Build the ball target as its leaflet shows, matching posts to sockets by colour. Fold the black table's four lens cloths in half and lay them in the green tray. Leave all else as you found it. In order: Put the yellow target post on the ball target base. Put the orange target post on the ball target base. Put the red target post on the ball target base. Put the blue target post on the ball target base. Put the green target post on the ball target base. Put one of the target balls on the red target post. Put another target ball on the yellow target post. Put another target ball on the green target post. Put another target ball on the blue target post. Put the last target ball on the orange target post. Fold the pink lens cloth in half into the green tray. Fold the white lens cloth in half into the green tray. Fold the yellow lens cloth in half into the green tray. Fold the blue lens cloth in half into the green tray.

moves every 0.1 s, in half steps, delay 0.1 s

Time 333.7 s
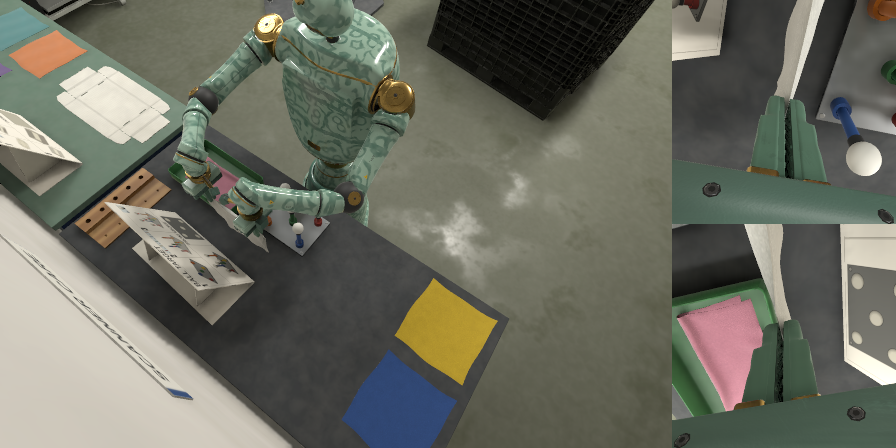C562 R404761415500600500441500419002e397724485 L446763385500600500559500581002e514728399

B498440500
B499442500
B499444500
B499447500
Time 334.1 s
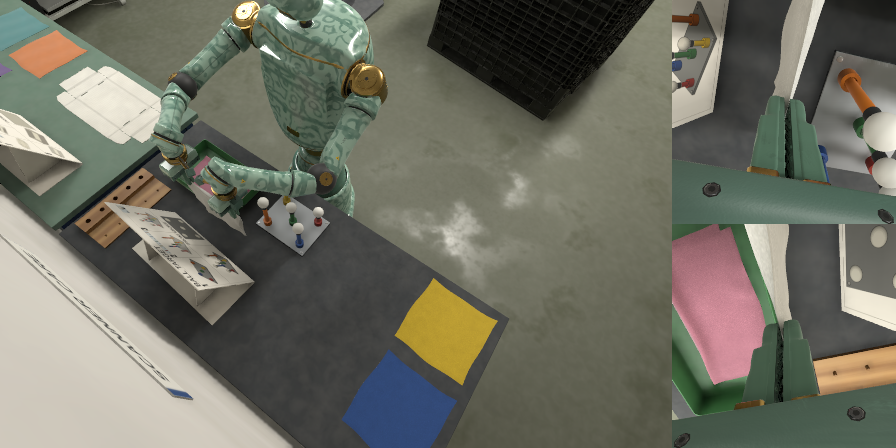C562 R384761430500600500441500419002e377724500 L427763401500600500559500581002e495728414

B499451500
B499454499
B498458499
B499462500
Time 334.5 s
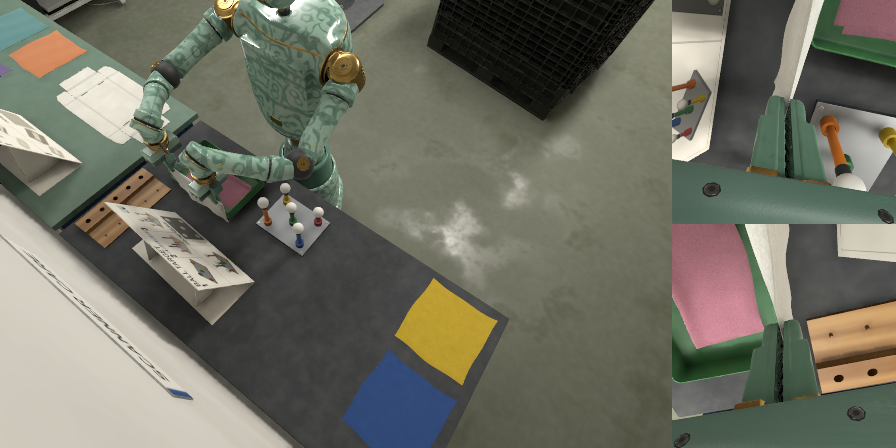C562 R369761443500600500441500419002e362724512 L411763413500600500559500581002e479728426

B499467500
B499472500
B499477500
B500481500
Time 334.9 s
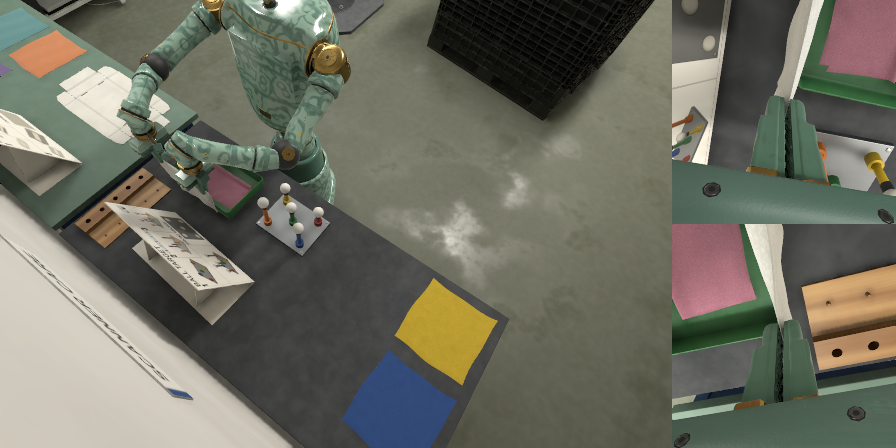C562 R359761450500600500441500419002e352724520 L402763420500600500559500581002e470728434

B500486500
B500491500
hold
hold
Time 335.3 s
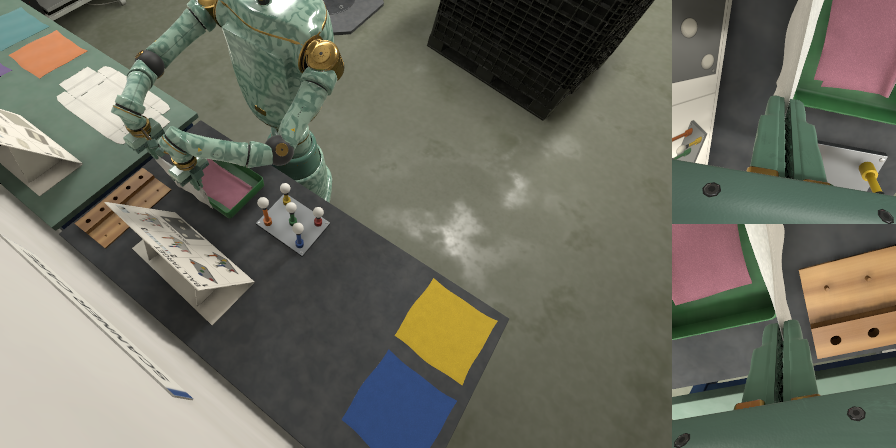C562 R356761453500600500441500419002e349724523 L398763423500600500559500581002e466728436

hold
hold
hold
hold
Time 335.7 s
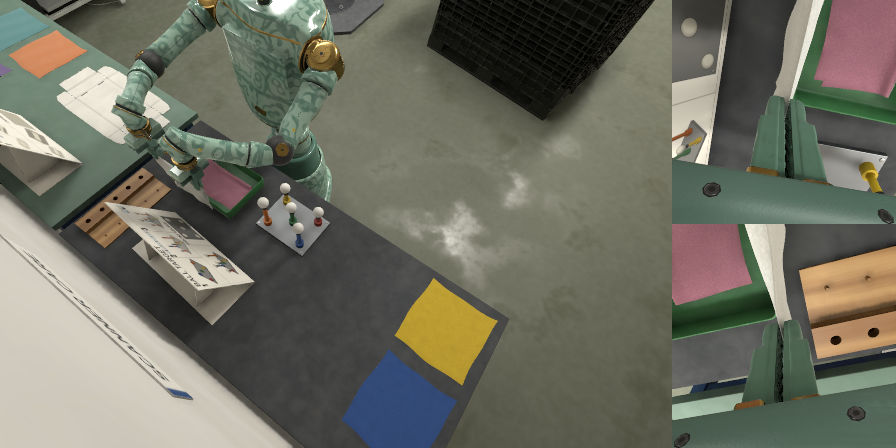C562 R356761453500600500441500419002e349724522 L398763423500600500559500581002e466728436

hold
hold
R509502506 L509502506
R518506511 L518504511
R528510515 L528506515e533504486
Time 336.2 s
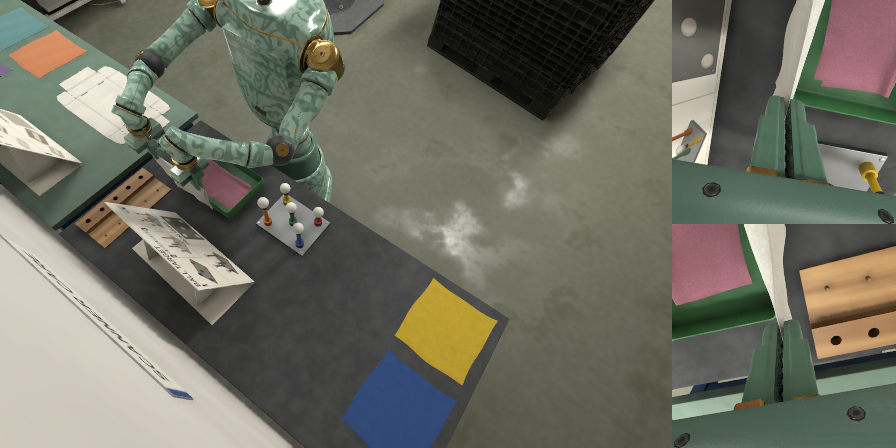C562 R357761453500600500441500419002e348725523 L399763423500600500559500581002e468729435

R532512516 L531508518e538498482
R528516515 L529514517e535502486
R520522512 L524520516
R511530508 L514528511
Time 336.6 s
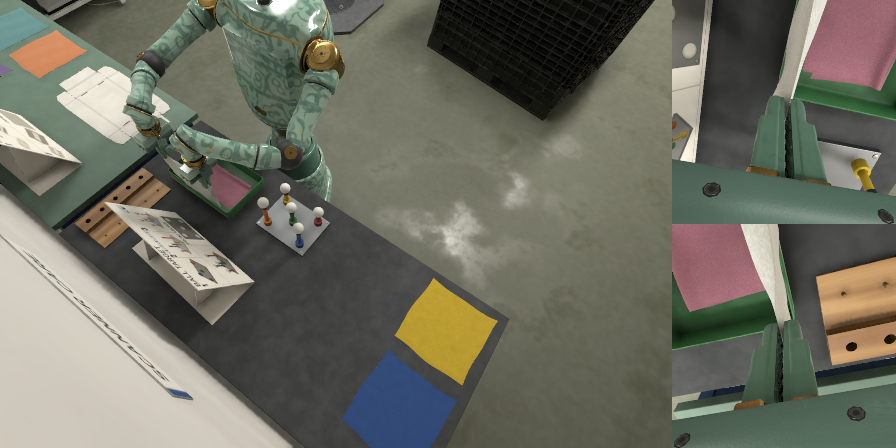C562 R362764456499600500441499419002e348727525 L405765426500600499559501581002e474729433

R505536505 L507534505
R504538503 L504538503
R504538503 L502538502
R505538507 L503538505
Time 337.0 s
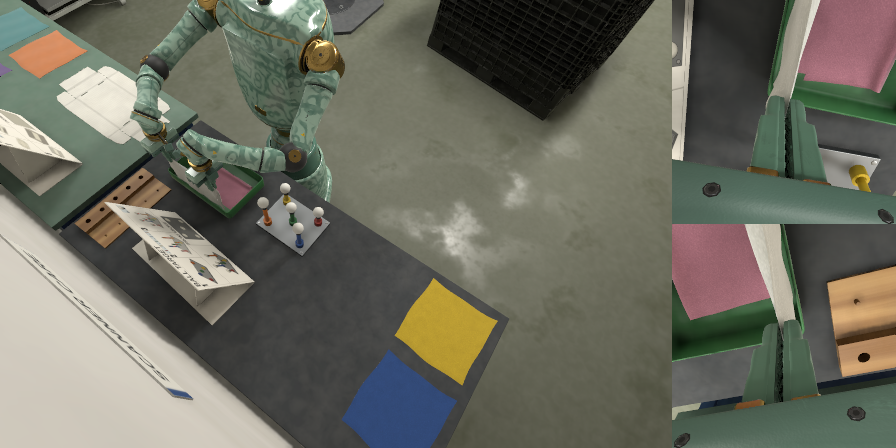C562 R364771457500600500441500419002e350731526 L407772428500600500559500581002e477733434

R506536509 L506538509
R511532516 L510532514
R515526521 L515528519
R520522526e502524523 L518524524e518524511
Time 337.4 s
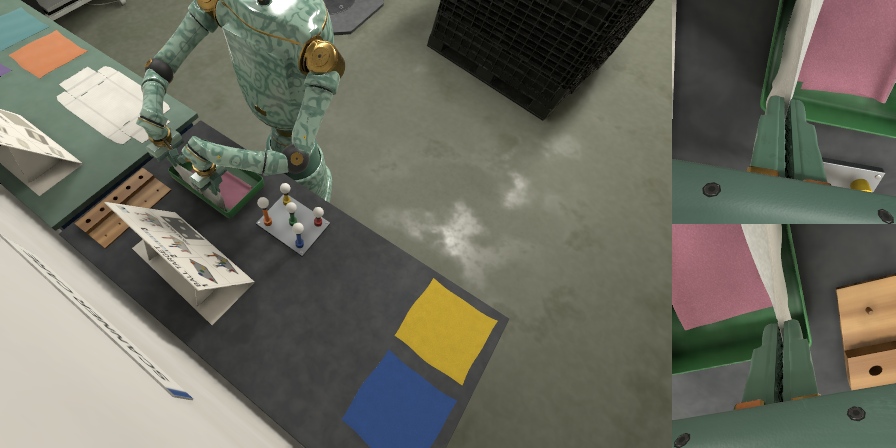C562 R366780459500600500441500419002e351737530 L408780430500600500559500581002e479740437

R519518528 L519520528
R519520528 L519520528
R519524528500498500500 L519524528
R518524525496498501500 L518526525497498504500
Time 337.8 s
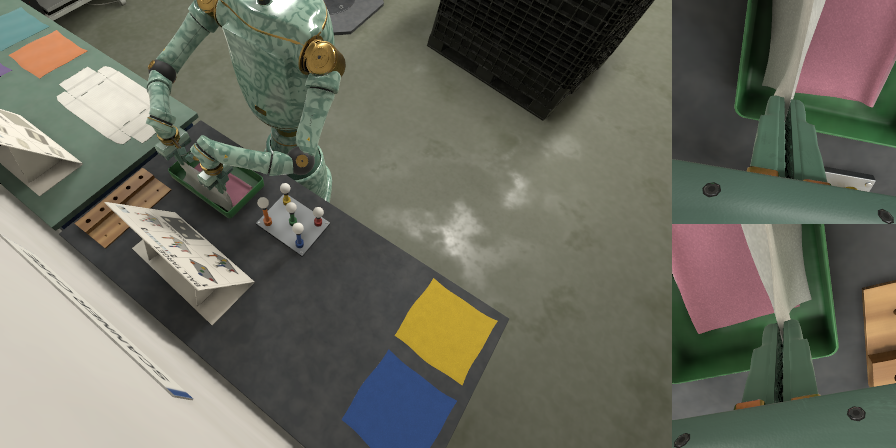C562 R369783464499600500441500419002e351741533 L412785435500600500559500581002e482743439

R518524524493500505500 L516526523493498505500
R516524523491500506500 L516524523491500506500
R516526523491500506500 L516524523490500508500
R517526521488500508500 L517526521488500508500
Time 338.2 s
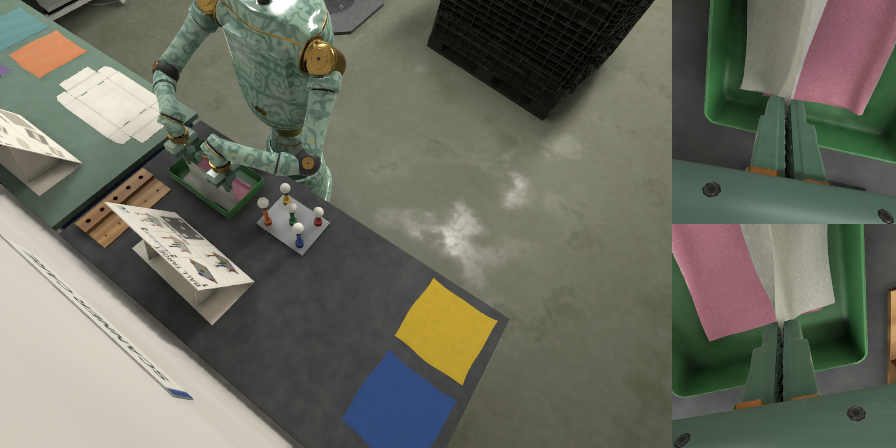C562 R373790470496600494442493419002e351747541 L416791440496600495558507581002e490749442

R517526521486500510500 L515526521488500510500
R515526521486500510500 L515528521486502510500e532532526
R515526521486500508500 L515528521486502510500e533536534
R515526519486500510500 L515526521486500510500e531532534
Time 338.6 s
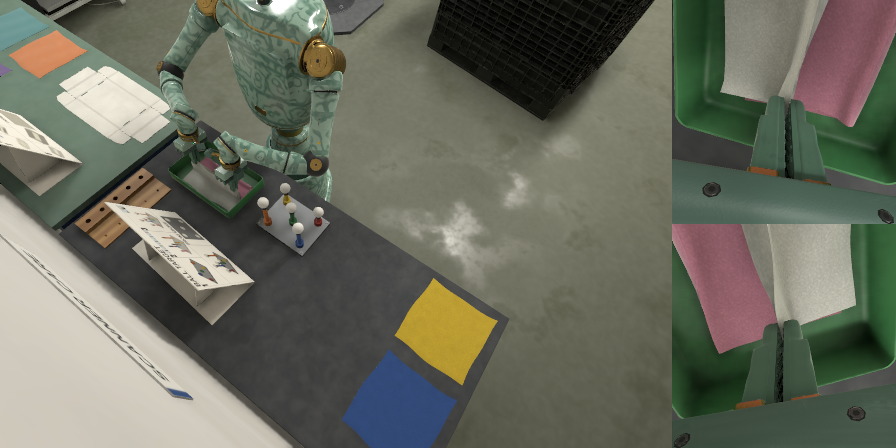C562 R376795473490599486442483420002e352751546 L418796444490599487558516580002e495754445

R515526519486500510500 L513526519486500510500
R513524519486500510500 L513526519486500510500
R511522516488500508500 L511524516488500510500
R510518512491500506500 L510516512491500506500
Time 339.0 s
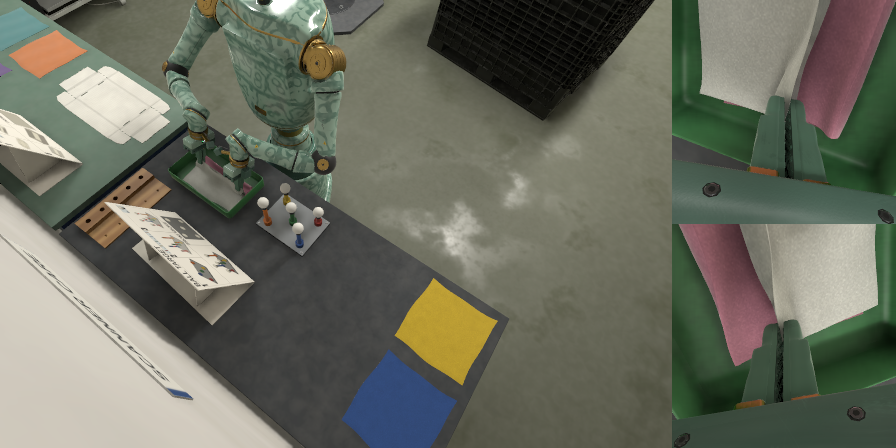C562 R378800477483596477444472422002e354755553 L421802448484596478556528578002e501759451

R506512509493500505500 L506512509493500505500
R503506505 L503506505
hold
R500500500
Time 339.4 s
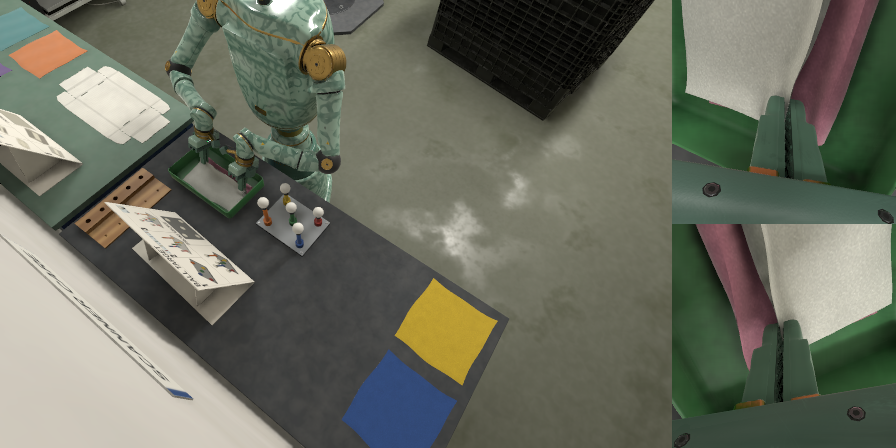C562 R380803479480594472445466424002e355757557 L422804450480594473555534576002e504760453

hold
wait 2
R503498507 L505500505
R508498512 L508498512
R512498514 L510498514
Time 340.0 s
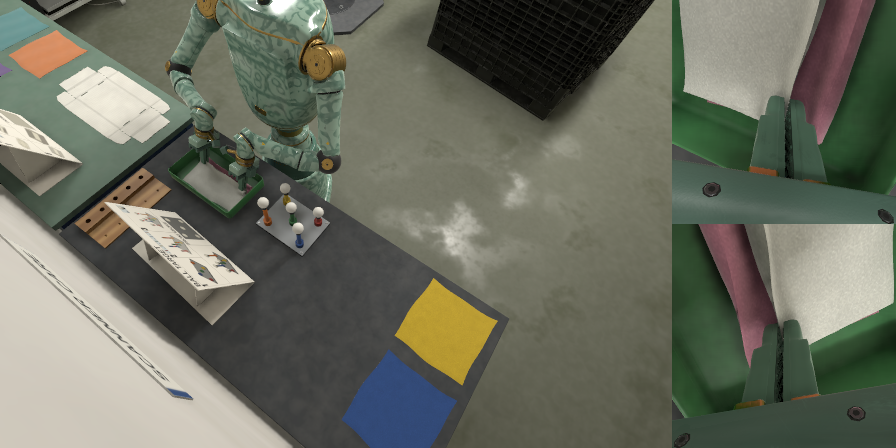C562 R380803480480594472445466424002e355757557 L423804450480594473555534576002e505760453

R510498514500500500526 L510498514498500500526
hold
hold
R502500500
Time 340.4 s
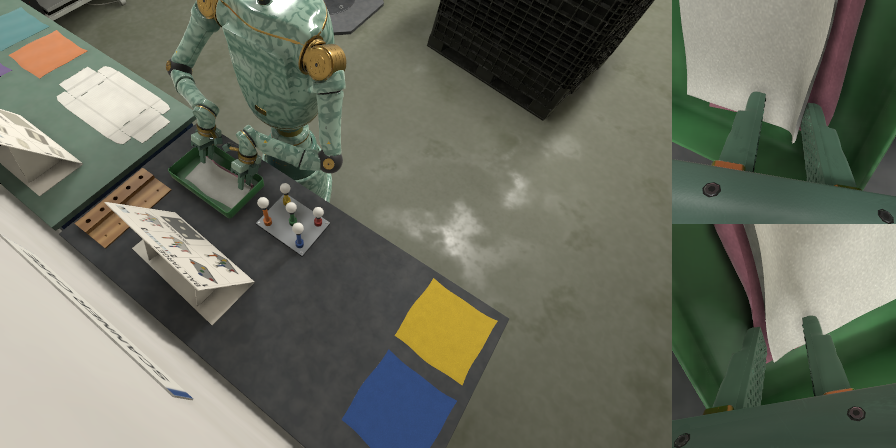C562 R382803482480594472445466424028e355757559 L425804453480594472555535576028e506761454

R502498500 L502498502
R505492505 L503492507
R506484509 L506486509
R508476512 L508476512
R508470512 L510470512
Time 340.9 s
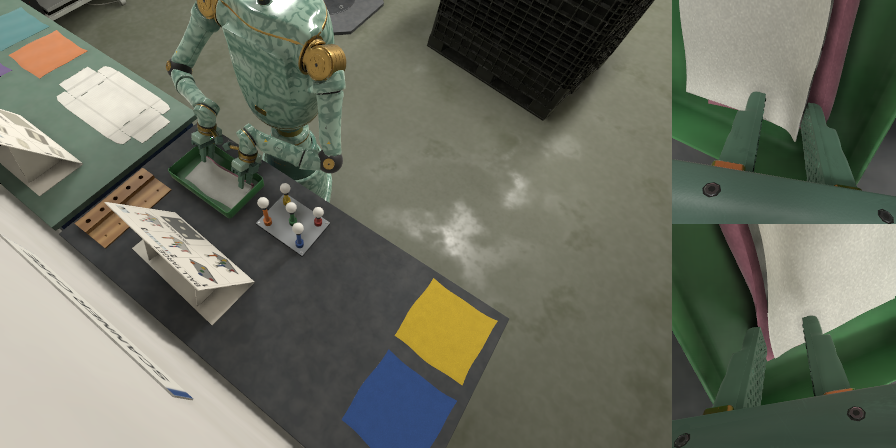C562 R382801483480594472445466424028e355757559 L425803454480594472555535576028e506761454

R508460512 L510460512
R508452514500500500504e501500496 L510454512502500498504
R507450507505500497500 L505450507507498495500
R502450500514500492505 L500448502514498490506
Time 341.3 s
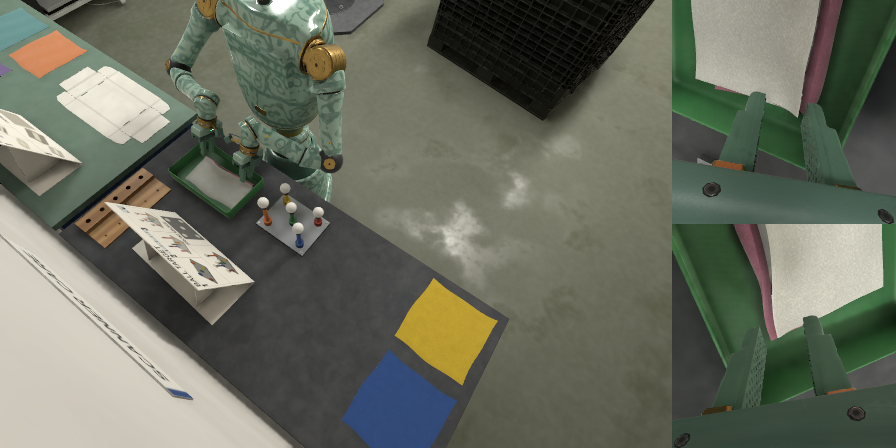C562 R384793485480594472445466424032e355757559 L427795456480594472555534576032e506761454

R495440493521500487500 L495436495519500485500e452452441
R492430490523500484506 L492424490524500482505e446408403
R488422486523500484500 L487416481521500483500e449382396
R485420479521500485504 L484416475519500485504
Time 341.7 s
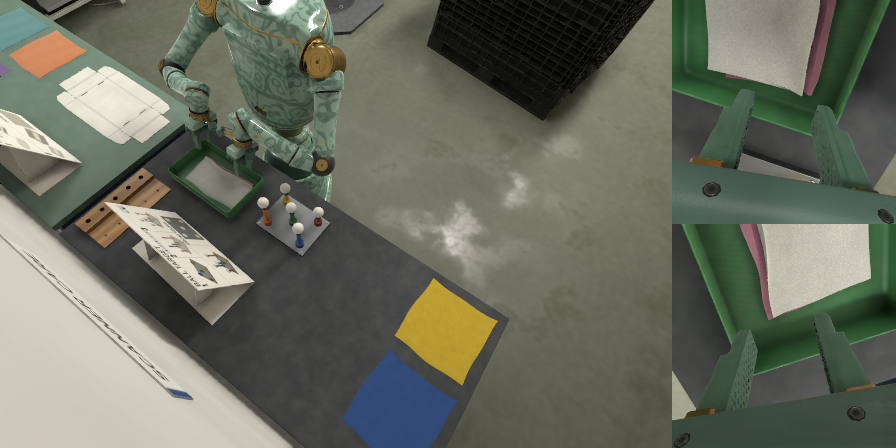C562 R384781485488598483443479421043e350750550 L426782455488598484557520580043e497752443

R482424476519500487500e459408446 L483420473517500487500
R482432476516500491500e467414458 L482430475516498491500
R485446481512500492500e479436470 L483444479511498494500
R490462486507500493500 L489460484507500495500
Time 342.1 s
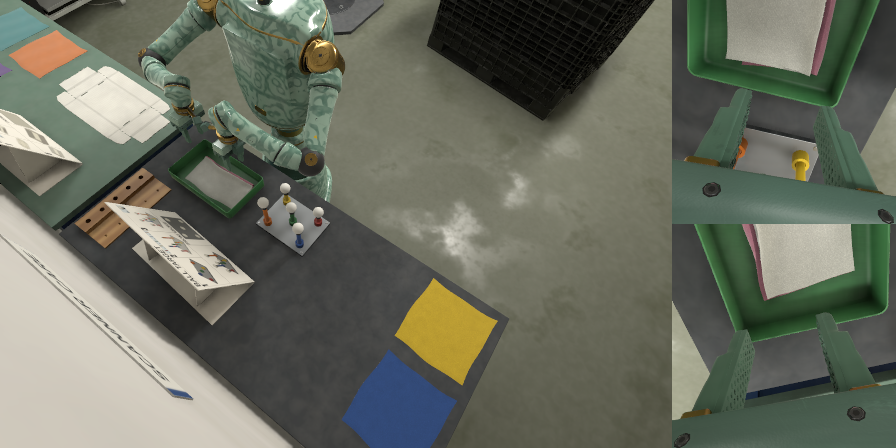C562 R380764480497600497442496419047e341729537 L422764449498600497558504581047e488730429

R495480493 L495478493
R498492498500500498503 L498492498502500498503
R500498500500500500500
hold
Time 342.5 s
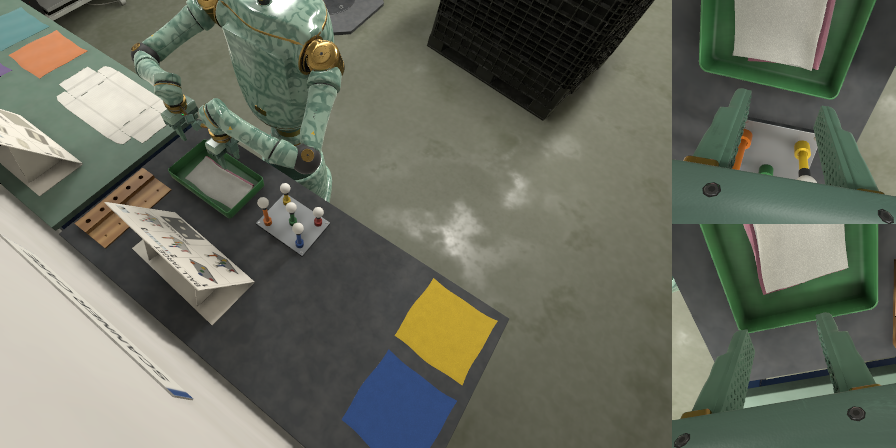C562 R379760478500600499442500418050e341727536 L421760448500600500558500581050e487727428

hold
hold
hold
B500503500
B500507500
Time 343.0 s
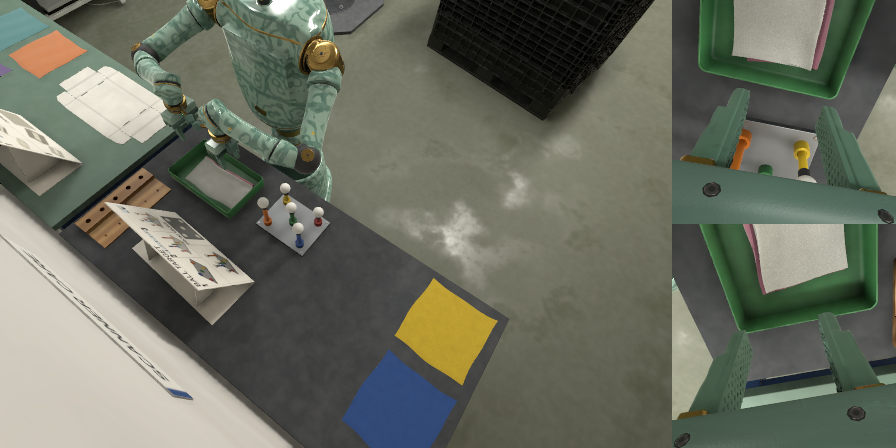C562 R379760478500600500442500419050e341727536 L421760448500600500558500581050e488727428

B500510500
B500514500
B500518500
B499521500
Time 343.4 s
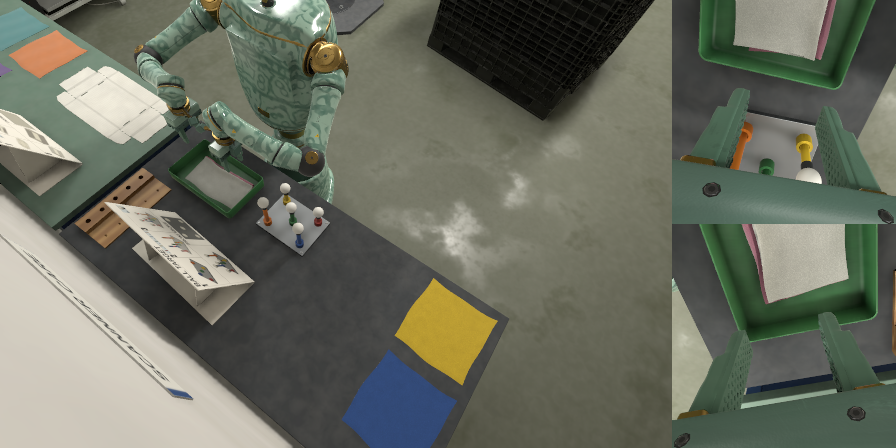C562 R383761475500600499442500419050e344727533 L425760445500600500558500581050e490727426

B499524501
B500528501
B500532501
B499535500
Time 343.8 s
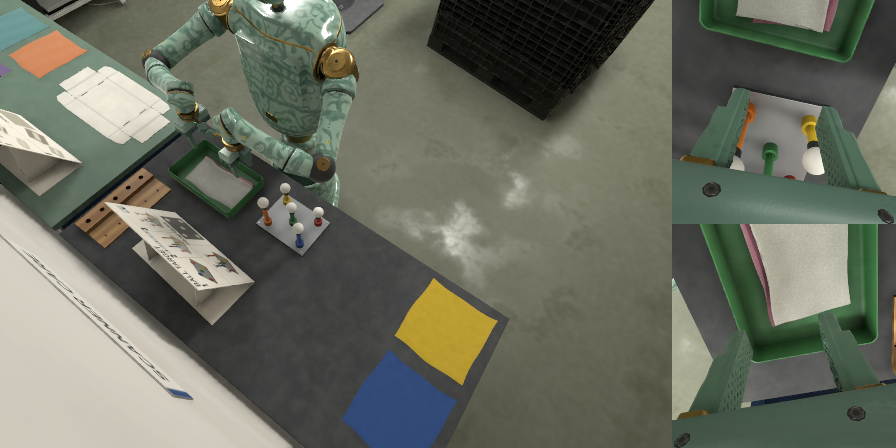C562 R392760469500600499442500418050e352727527 L434760439500600500558500582050e499727420

B499538500
L502498502 B500541501
B500543501
B499546501
